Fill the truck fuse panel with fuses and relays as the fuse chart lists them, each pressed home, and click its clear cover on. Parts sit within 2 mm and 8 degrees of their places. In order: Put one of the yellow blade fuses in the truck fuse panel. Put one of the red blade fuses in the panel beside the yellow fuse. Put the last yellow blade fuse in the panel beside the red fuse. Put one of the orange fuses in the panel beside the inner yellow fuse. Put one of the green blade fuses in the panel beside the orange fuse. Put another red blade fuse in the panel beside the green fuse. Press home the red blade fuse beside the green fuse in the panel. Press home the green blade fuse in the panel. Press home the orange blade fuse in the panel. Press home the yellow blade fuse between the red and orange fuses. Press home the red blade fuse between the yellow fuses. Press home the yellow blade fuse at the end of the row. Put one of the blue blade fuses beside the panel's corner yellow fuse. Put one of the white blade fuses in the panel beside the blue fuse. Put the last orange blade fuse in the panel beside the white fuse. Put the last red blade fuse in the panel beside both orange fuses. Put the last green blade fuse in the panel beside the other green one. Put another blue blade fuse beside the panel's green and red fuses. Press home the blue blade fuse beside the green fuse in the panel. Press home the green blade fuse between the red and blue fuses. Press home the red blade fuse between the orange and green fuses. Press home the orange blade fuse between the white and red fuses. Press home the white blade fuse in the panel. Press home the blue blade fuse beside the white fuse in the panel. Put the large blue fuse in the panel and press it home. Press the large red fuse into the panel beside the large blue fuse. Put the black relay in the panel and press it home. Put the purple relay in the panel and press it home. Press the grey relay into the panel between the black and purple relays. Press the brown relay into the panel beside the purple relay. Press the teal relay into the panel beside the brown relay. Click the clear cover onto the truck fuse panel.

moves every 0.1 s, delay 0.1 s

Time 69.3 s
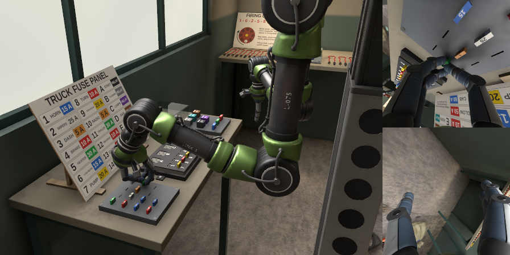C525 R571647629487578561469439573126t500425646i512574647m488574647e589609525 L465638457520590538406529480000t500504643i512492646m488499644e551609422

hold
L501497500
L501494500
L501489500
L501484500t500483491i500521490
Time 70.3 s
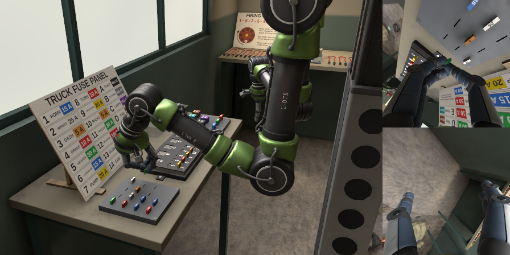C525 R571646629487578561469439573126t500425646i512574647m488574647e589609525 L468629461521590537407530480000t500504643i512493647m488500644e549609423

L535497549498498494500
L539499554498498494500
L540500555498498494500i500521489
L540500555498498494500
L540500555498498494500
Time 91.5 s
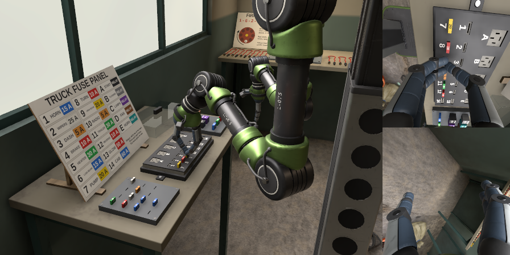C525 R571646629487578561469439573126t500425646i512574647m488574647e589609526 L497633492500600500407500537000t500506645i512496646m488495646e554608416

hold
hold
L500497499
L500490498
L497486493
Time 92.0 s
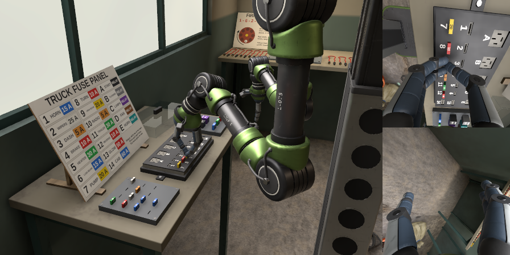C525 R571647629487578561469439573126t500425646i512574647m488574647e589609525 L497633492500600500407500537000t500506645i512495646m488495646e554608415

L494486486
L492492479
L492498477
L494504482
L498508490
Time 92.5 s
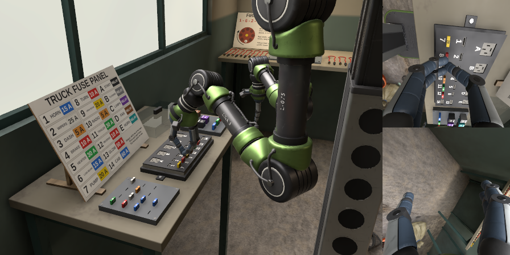C525 R571647629487578561469439573126t500425646i512574647m488574647e589609526 L494630486501600500407500537000t500506645i512495646m488495646e555608414

L500510496
L501510499
L501509499
L502509498
L502510498
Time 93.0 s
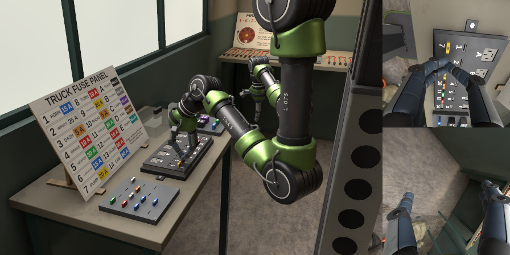C525 R571646629487578561469439573126t500425646i512574647m488574647e589609526 L494633484500600501407500537000t500505645i512495646m488495646e557608412

hold
hold
hold
L501497499
L500490498
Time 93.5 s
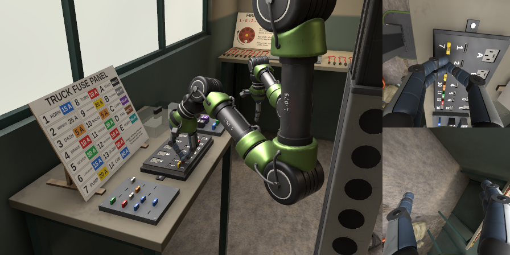C525 R571647629487578561469439573126t500425646i512574647m488574647e589609525 L494634484500600501407500537000t500505645i512495646m488495646e558608412

L497486492
L494486486
L492492479
L492499477
L494504482
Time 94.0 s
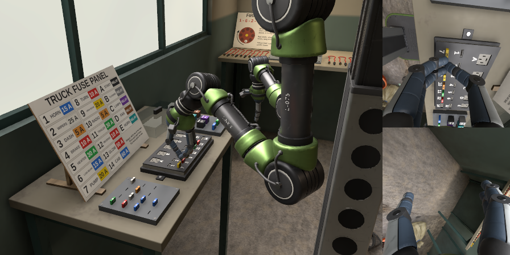C525 R571647629487578561469439573126t500425646i512574647m488574647e589609526 L492630479500600500407500537000t500506645i512495646m488495646e558608412

L497508490
L499510496
L501511499
L502510499
L502509499
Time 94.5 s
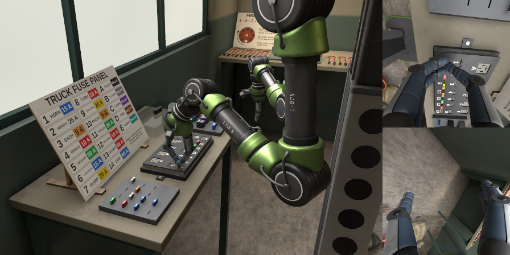C525 R571646629487578561469439573126t500425646i512574647m488574647e589609526 L491633476500600500407500537000t500506645i512495646m488495646e561607410

L502509498
hold
hold
hold
L501497499
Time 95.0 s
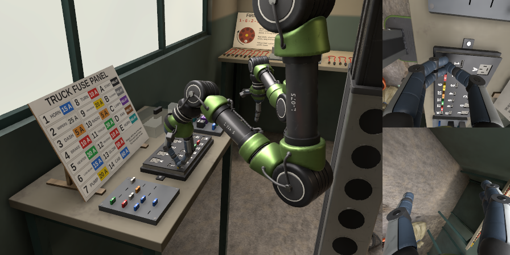C525 R571647629487578561469439573126t500425646i512574647m488574647e589609525 L491634476500600501407500537000t500505645i512495646m488495646e562607409

L500490499
L498485497
L496483494500499500500
L493487487502495498500t500501500i500499500m500499500
L489492481504491495500t500505500i500495500m500495500
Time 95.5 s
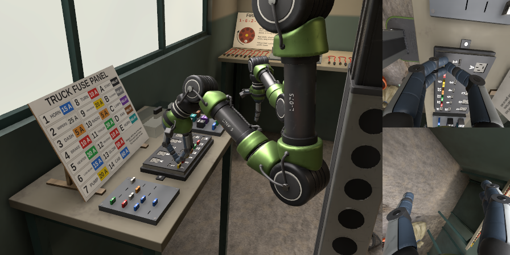C525 R571647629487578561469439573126t500425646i512574647m488574647e589609526 L490629475500600500407500536000t500506645i512495646m488495646e561607411

L484496473507487493500t500507500i500493500m500493500
L480498467508484492500t500507500i500493500
L477500462509482491500
L476500459509482491500
L475500458509482491500
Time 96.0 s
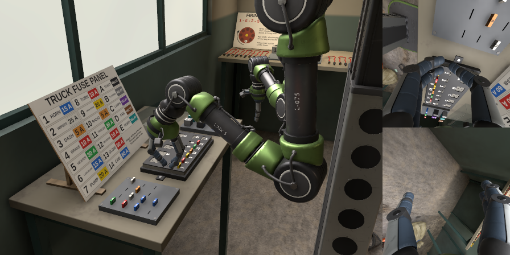C525 R571646629487578561469439573126t500425646i512574647m488574647e589609526 L482628463510599512402508516008t500514645i512488646m488488646e563607415

L475500457509481491500
L475500457508481490500
L476500458508481490500
L479501463508482491500
L482504468508484492500
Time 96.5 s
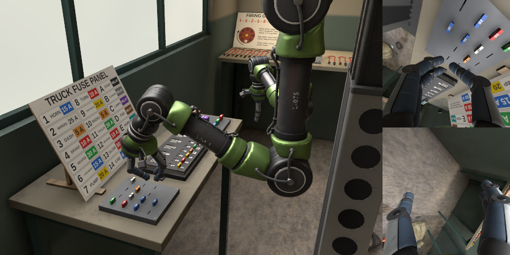C525 R571647629487578561469439573126t500425646i512574647m488574647e589609526 L472628446519594530403522491009t500514645i512487646m488488646e557608422

L487512476505489495500
L491520483
L496523491500498499500
L498521496
L500513498
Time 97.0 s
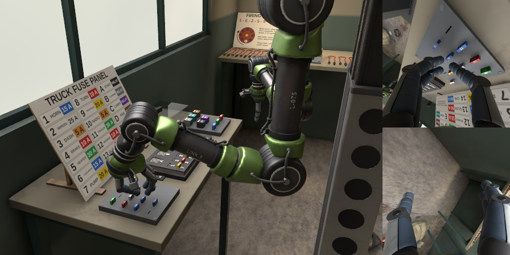C525 R571646629487578561469439573126t500425646i512574647m488574647e589609525 L467635438521590538406529481009t500514645i512487646m488488646e553609423

L500506499
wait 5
L501499500
hold
hold
L502502500m500501500
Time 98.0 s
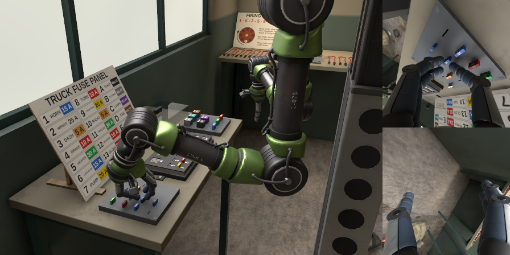C525 R571647629487578561469439573126t500425646i512574647m488574647e589609525 L467637438520590537406529481009t500514645i512487646m488488646e554609423

L503503500t500494498i500504499m500505499
L503503500t500496500i500504500m500504500
Lt500497501m500504501
Lt500498502i500503501m500503501
Lt500496500i500504500m500504500
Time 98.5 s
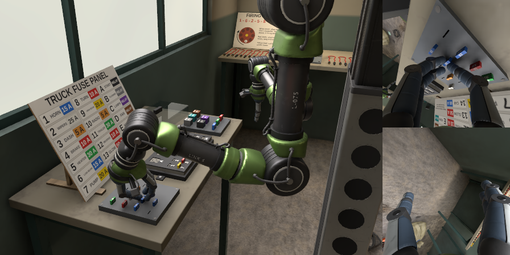C525 R571647629487578561469439573126t500425646i512574647m488574647e589609525 L467638438520590537406529480001t500510645i512491646m488492647e555609423

Lt500495500i500505500
Lt500494497i500504498m500505498
Lt500486493i500511495m500510495
Lt500479487i500518490m500516491
Li500519490
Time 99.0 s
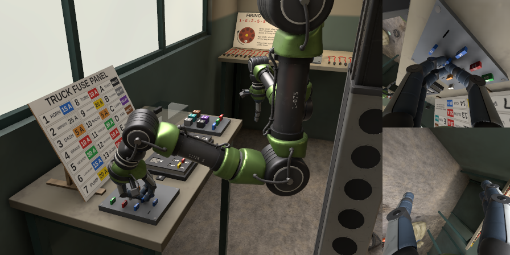C525 R570647629487578561469439573126t500425646i512574647m488574647e589609525 L467638438520590537406529480000t500506644i512492647m488498645e555609423

Lt500481489i500520490m500514493
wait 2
L501497499
L501494499
L501489499
L501484501
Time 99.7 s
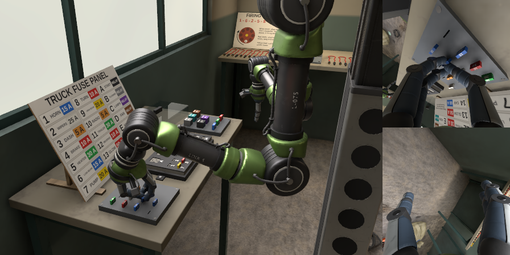C525 R570647629487578561469439573126t500425646i512574647m488574647e589609525 L468637438520590537406529480000t500504644i512492646m488500644e555609423

L502479505
L505477512
L509482526500499497500
L514489541499498494500
L518495554498498491500
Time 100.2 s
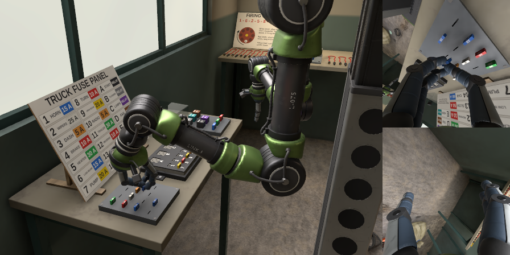C525 R570646629487578561469439573126t500425646i512574647m488574647e589609525 L469630442521590537407530480000t500504644i512492646m488500644e553609423

L520498561497498491500t500482490i500521489
L521499564497498490500
L521500564498497491500
L519502557498497491500
L516505547498498493500
